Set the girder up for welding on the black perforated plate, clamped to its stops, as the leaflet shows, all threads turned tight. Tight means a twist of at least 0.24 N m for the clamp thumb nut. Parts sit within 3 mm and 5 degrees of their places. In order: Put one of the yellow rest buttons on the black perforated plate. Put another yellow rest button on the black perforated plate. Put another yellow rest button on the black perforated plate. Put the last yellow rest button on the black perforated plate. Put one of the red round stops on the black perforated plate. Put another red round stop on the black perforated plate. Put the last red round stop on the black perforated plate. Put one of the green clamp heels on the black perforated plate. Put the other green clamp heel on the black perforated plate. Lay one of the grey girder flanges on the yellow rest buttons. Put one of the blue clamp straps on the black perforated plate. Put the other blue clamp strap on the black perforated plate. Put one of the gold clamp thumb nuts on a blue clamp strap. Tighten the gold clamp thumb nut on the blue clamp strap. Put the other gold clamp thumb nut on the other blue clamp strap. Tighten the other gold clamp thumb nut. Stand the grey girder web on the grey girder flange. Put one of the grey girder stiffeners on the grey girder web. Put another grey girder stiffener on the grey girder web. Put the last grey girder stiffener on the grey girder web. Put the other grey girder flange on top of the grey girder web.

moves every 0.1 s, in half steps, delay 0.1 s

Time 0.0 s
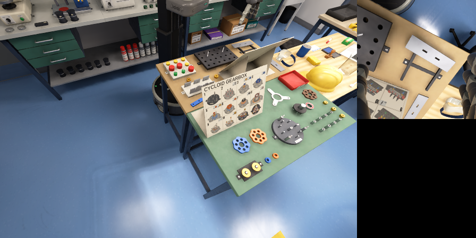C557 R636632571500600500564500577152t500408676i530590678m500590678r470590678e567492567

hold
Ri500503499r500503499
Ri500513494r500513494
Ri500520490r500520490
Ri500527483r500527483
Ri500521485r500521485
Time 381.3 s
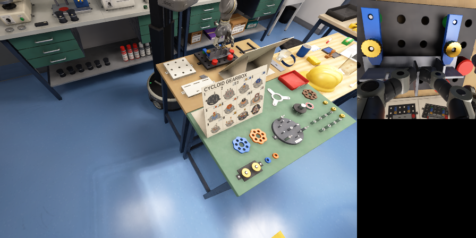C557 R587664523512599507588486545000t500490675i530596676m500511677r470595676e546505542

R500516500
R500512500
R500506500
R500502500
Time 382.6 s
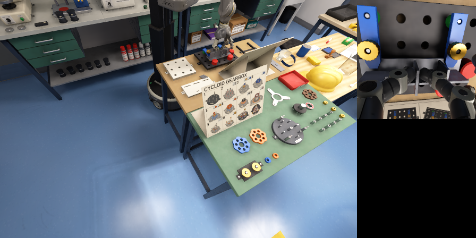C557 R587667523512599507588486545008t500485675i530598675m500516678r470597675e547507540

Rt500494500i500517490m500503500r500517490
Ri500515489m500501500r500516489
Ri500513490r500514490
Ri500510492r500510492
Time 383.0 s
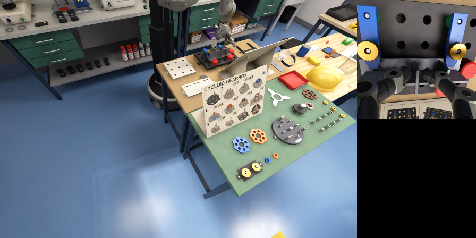C557 R587667523512599507588486545016t500479675i530616664m500519678r470616664e547507540

R500498500r500506495
R500492500i500502498
R500486500
R500478500i500501499r500501499
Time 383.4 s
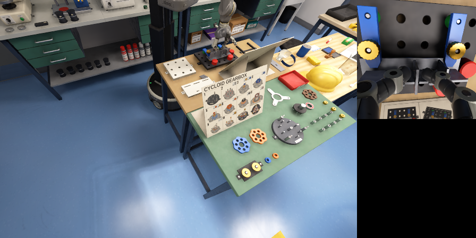C557 R587665523512599507588486545017t500479675i530622659m500519678r470624658e547506541

R500470500i500503497
R497458496500506502500
R494444491499514504500e490464553
R488448482496530509500
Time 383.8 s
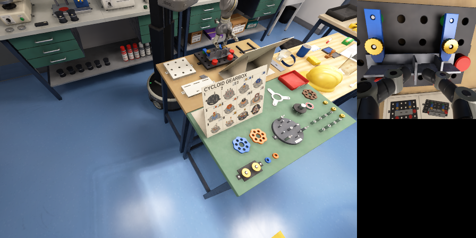C557 R586658522511599507590487542017t500479675i530622659m500519678r470624657e544502545

R484470472495550515500
R484494469495554517500
R486510472496544513500
R491514483498526509500
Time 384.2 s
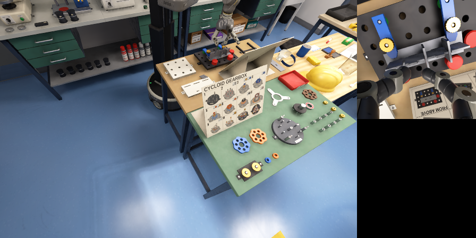C557 R583653516502600501600498506017t500479675i530622659m500519678r470625657e550499556

R495508493499510504500
hold
hold
Rm500501500
Rt500490504m500510503
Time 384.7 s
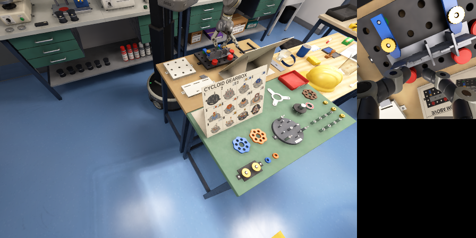C557 R582654515500600500600500501017t500479675i530622659m500519678r470625657e552500557

Rt500470508m500533507
Rt500444505m500553504
Rt500443498m500554497
Rt500455492m500540493
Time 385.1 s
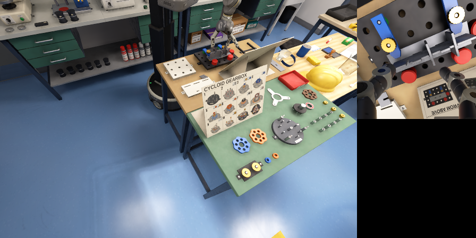C557 R582654515500600500600500501114t500432683i530622659m500569684r470625657e552500557

Rt500476493
Rt500488495
Rt500495498
R500500498500504500500t500502499i500503497m500497500
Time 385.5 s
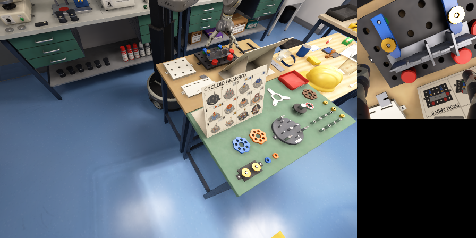C557 R582654515500600500600500501152t500409676i530622659m500590678r470625657e552500557

R494500489500516500500t500511500m500489500
R488500480502532500500m500489500
R479500467504554499500t500510499i500503497m500490499
R471500455504574499500t500508499m500490499
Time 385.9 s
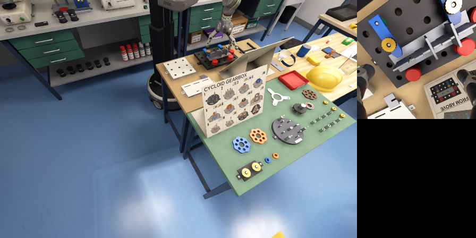C557 R580654512501600501599500483136t500419677i530621660m500579679r470625657e552501556

R468500449504582497500t500507499m500489499
R468500449506584497500t500506500m500488500
R468500449505584495500t500507500m500488500
R467500447503584495500t500507500m500487500e505512485
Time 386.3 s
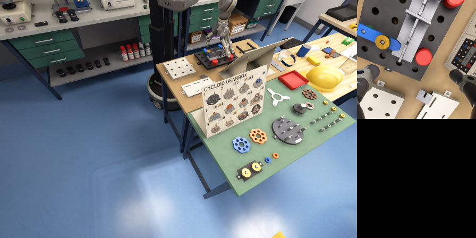C557 R572654500505600504563500423111t500428676i530621661m500563678r470625657e552503550

R468500449501582496500t500508500m500488500
R468502451499582496500t500509500m500488500
R466504452499584496500t500509500m500488494
R468506449499584494500t500509500m500488489
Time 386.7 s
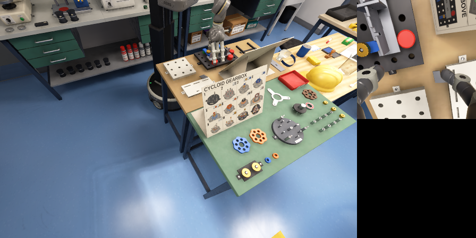C557 R565654488509600500503500400086t500437676i530621661m500547676r470625657e554506548

R468512449499584494500t500510500m500487484
R468518451497582494500t500510500m500496493
R468530451495584497500t500510499m500496494
R470542453495582497500t500511492m500498497
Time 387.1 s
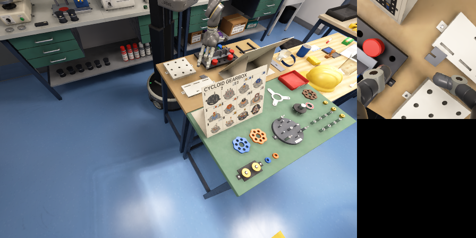C557 R558659477510599492442500419064t500448676i530621661m500536663r470625657e558512544

R475564458495570497500t500512487e537560468
R479580465496554499500t500512484e533568463
R486572482496532499500t500509494i500503497m500496498r500499501e520556466
R495550493496514499500t500505503i500501499m500489496r500494505e508534476
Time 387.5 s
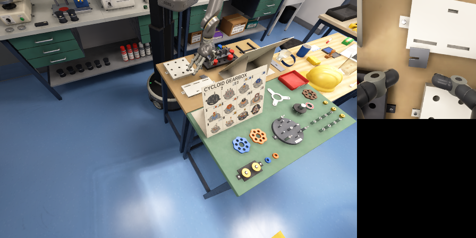C557 R554674470507599487413499450046t500464661i530621661m500533660r470624657e565526536

R500524500t500497503i500504496m500501500r500501500e502514487
Rt500499495e499504496
Rt500500493i500503497
Ri500503497
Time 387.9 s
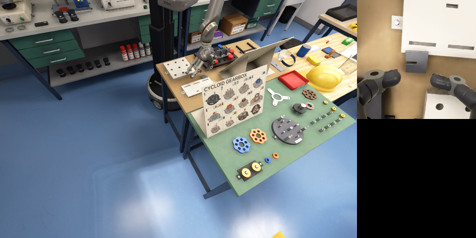C557 R553677470507599485413499451045t500464659i530619662m500533660r470624657e565528535

R500502500i500503497
R500514500i500503497
R500526498i500503497
R499536496
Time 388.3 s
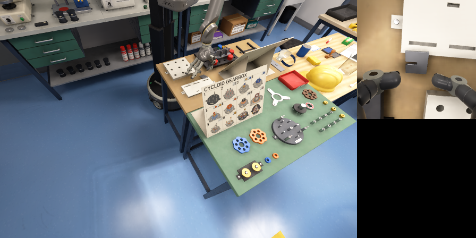C557 R553680469507599485413499451045t500465657i530616664m500533660r470625657e565530533

R502540498
R500534498500500502500
R500524498i500506495
R502516500500500500500
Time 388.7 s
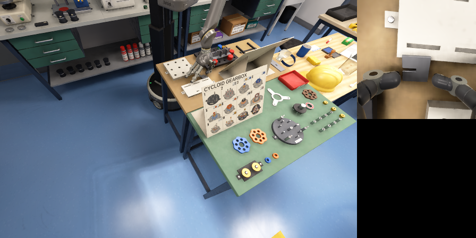C557 R553687469506599486413498451046t500464658i530616664m500533660r470625657e566536530

R500510500
Ri500505496
R500502500i500505496
Ri500505495
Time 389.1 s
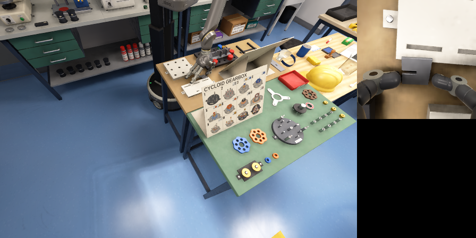C557 R554688469506599485413498451046t500464658i530621660m500533660r470625657e566537529

Ri500505495
Rt500502500i500503497m500496500
Rt500503500i500501499m500495500
Rt500504500m500495500
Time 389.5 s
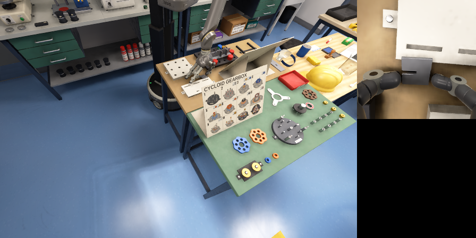C557 R554689469506599486413499451041t500466658i530625656m500530660r470625657e566537529

Rt500506500m500495500
Rm500495500
Rt500499500m500499500
Rt500504498i500497503m500491496r500497503
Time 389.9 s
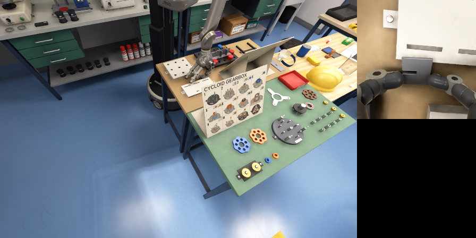C557 R554688469506599486413499451036t500469658i530625657m500528660r470625657e566536529

Rt500510495i500493506m500483491r500493506
R500500500i500493506m500484493
R500496500t500512495i500492506m500482492r500492506
R500492500i500492506m500481492r500492506
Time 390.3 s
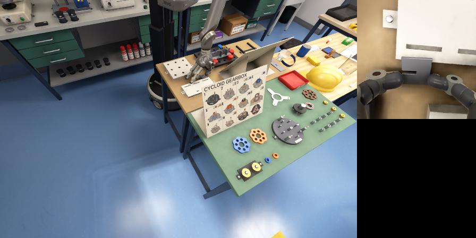C557 R553688469506599486413498451035t500469658i530620661m500527660r470618662e566537529

R500486502t500513494i500492506m500481491r500492506
R498476502500498500500t500514494i500492505m500480491r500492505
R490460500502488500500i500492505m500479490r500493504
R479444498502474502500t500515493i500492505r500494504
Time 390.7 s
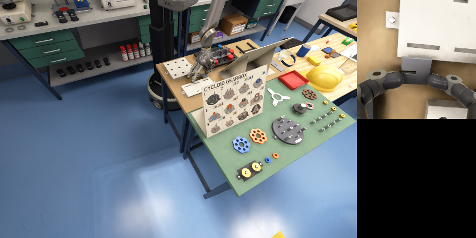C557 R553683469507599486415499448035t500469659i530608669m500527660r470607670e564532531

R458446496505450503500i500492505m500478489r500493504
R440460496507428505500i500492504m500477488
R429476494507418507500
R427488492507414507500t500516492i500495502m500476488r500496502
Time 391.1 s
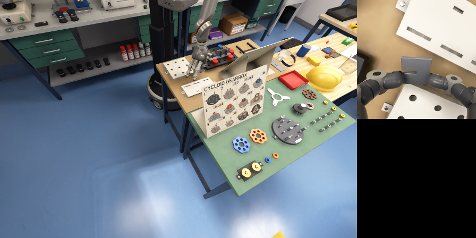C557 R541674468508599493450498414035t500469659i530599674m500527660r470601674e552523526

R429496494506414509500
R430500495504414509500i500497502r500496502
R432502495502416508500
R436506496500422508500
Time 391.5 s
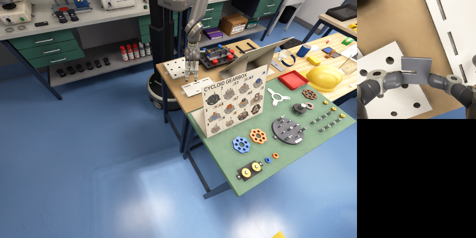C557 R528673467504600500506499400035t500469659i530596676m500527660r470597676e543522521

R451510498499442506500e472504483
R469510498499462504500e486506489
R485506499499482504500e493504493
R496502501i500499500r500498500e498502498
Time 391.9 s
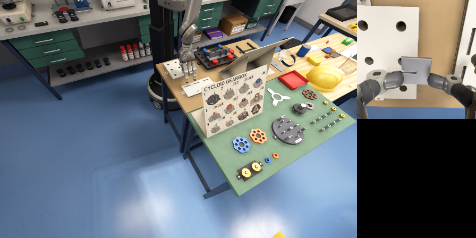C557 R518675466500600500545500411035t500469659i530595676m500527660r470596676e534522516

R500500502500500500500e502502500
Re502502500
hold
R500502500
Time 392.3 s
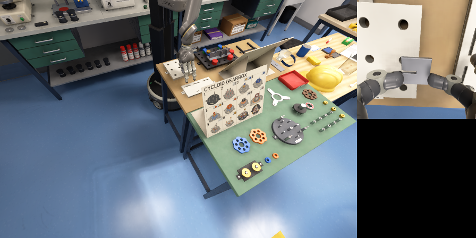C557 R518676467500600500545500411035t500469659i530594676m500527660r470594676e534522516

R502508502493500505500
R503518504485498509500
R503526504487498509500
R498530502493500505500
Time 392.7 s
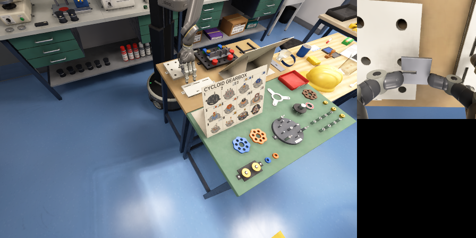C557 R518679467495600493546496411035t500469659i530594676m500527660r470594676e537523516

R500528500
R500520500
hold
R500502502
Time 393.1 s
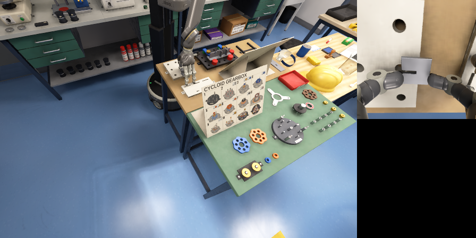C557 R518684467495599492546495411035t500469659i530595676m500527660r470594676e536526514

hold
hold
Rt500513494m500482492
Rt500504498i500499500m500493498
Rt500499500i500501500m500501500
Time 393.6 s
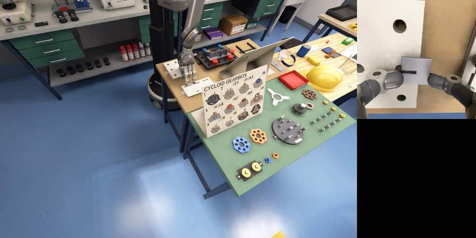C557 R518684467495599491546495411035t500469659i530595676m500527660r470594676e536526514

Rt500497500i500500501m500502500
R500500500t500496500i500500501m500504500
Rt500495500i500499500m500505500
Rt500494501i500512493m500507501r500514493
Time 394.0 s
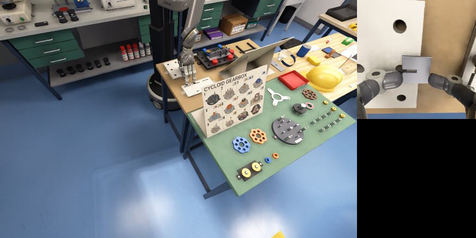C557 R518684467495599491546495411040t500466658i530596676m500529661r470594676e536526514

Rt500496501i500515491r500520489
Rt500498501i500527482
Ri500519487r500514490
Rr500511492
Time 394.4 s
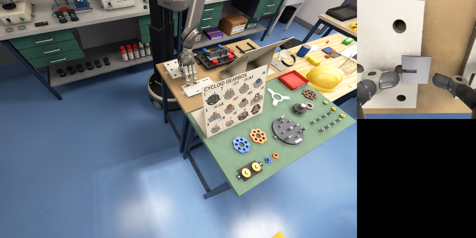C557 R518684467495600492546495411050t500462659i530618663m500535661r470613666e536526514

R500498500i500503497r500509493
R500496500r500506495
R500490500
R500482500i500501499
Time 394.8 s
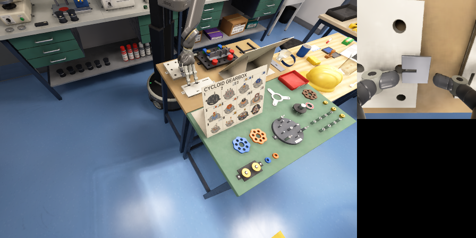C557 R518683467494600492546495411050t500462660i530624658m500535661r470623658e537526515

R498474500
R498464500
R500440500
R502418500
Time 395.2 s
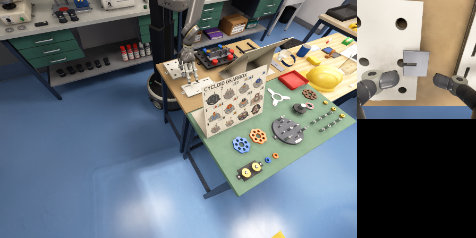C557 R518676467495600492546495411050t500462660i530624657m500535661r470624657e537519520

R502408500504500499500
R502414502507500496500
R502452500511500494500
R502492500515500491500
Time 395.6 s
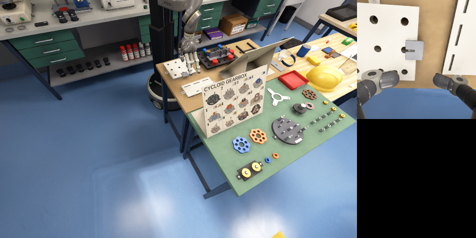C557 R519658467497600494546496411050t500462660i530624657m500535661r470624657e536510528

R502508498
hold
hold
hold
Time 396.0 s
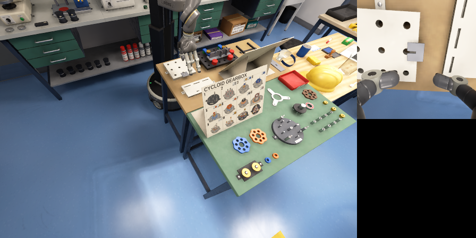C557 R519658467500600500546500411050t500462660i530624657m500535661r470624657e535511526

hold
Rt500494506i500496503m500507506r500496504
Rt500478516i500485512m500524516r500485512
Rt500458517i500474517m500536517r500474518
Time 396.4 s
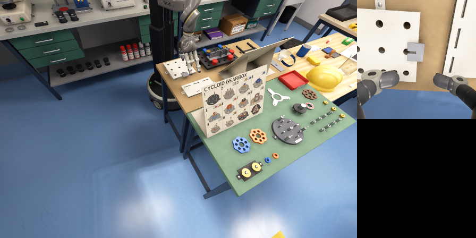C557 R519658467500600500546500411053t500461661i530623658m500537663r470624657e535511526

Rt500457510i500472517m500540510r500474516
Ri500480510m500525502r500480510
Rt500485498
Rt500492498m500508498
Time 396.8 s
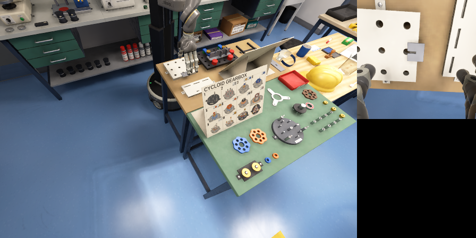C557 R519658467500600500546500411147t500413677i530592677m500583680r470593677e535511526

hold
R500500500502502500500t500502499i500495500m500497499r500495500
R500500500504502501500t500512500i500488500m500488500r500487500
R500500500507500503500i500488500m500488500r500488500
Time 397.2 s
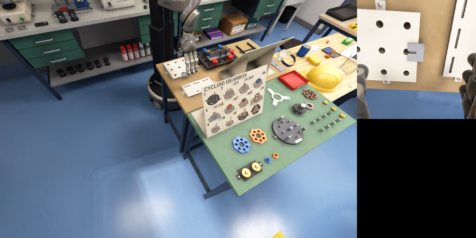C557 R519658467500600501545501411151t500411676i530587678m500585678r470587678e536512526

R502502500509498504500t500510500i500489500m500489500r500489500
R504502499511500506500t500507500i500489500m500489500r500489500
R504500499514500509500t500507500i500489500m500489500r500489500
R504500499516500509500t500506500i500489500m500489500r500489500
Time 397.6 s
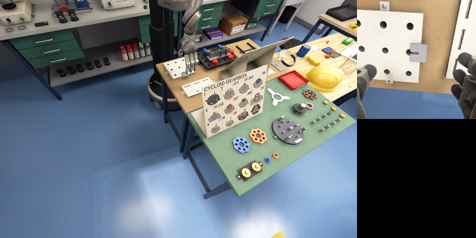C557 R519658467496600508545509411123t500423677i530571678m500569678r470571678e540516524

R504506499516500509500t500507499i500489500m500489500r500489500
R504510497516500507500t500508499i500489500m500489500r500488500
R504518497514500507500t500509499i500489500m500489500r500488500
R502526500511500506500t500510500i500489500m500489500r500488500e519540482
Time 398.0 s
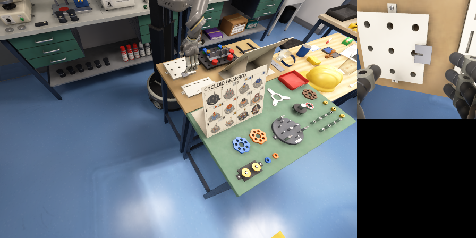C557 R520659467491598519544521413104t500430676i530559678m500557678r470559678e543521522

R502530502509500504500t500510500i500488500m500488500r500488500
R500532500507500503500t500511500i500488500m500488500r500488500
R500530500t500511500i500488500m500488500r500488500
R500526500t500510500i500490500m500495500r500495500
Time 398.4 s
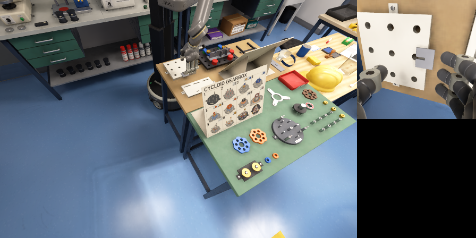C557 R520667467487596526543529415075t500443676i530543678m500542678r470542678e546531517

R500520500500500500500t500511500i500495500m500495500r500495500
R500516500t500512500i500496500r500496500
R500514500t500512500
R500510500t500502499i500497499m500497499
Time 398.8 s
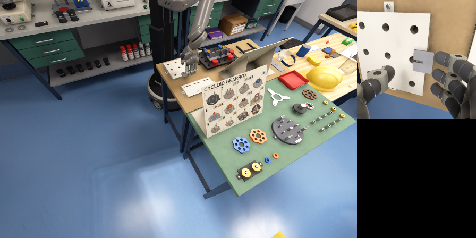C557 R520671467487595527543530415057t500456676i530536678m500536678r470536678e546534515

Rt500508498i500494499m500494499r500494499
Rt500502500i500499500m500499500r500499500
Rt500508499i500498499m500497499r500497499
Rt500502501i500503500m500503500r500502500
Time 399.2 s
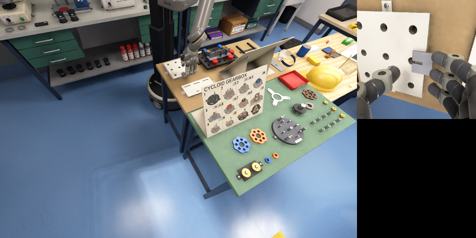C557 R520672467487596526543530415047t500462675i530532678m500532678r470532678e546534515

R500502500
R502512500
R502526502
R502536502
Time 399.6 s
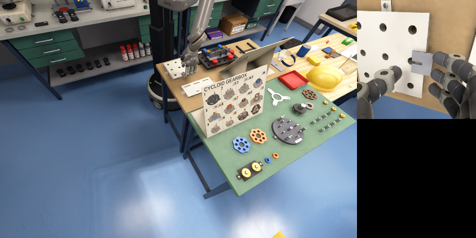C557 R520674467487596526543530415047t500463676i530534678m500534678r470534678e546536514

R500542500
R500536500
R500528500
R500514500
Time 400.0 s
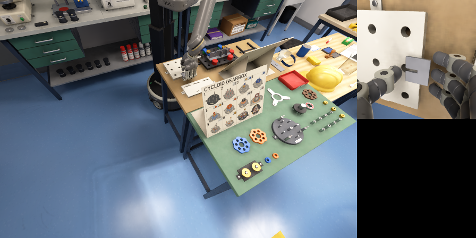C557 R521681467487595527543530415048t500463676i530534678m500534678r470534678e547541512

hold
hold
R498500502500500502500t500505500i500496501m500496501r500496501
R497502505502500502500
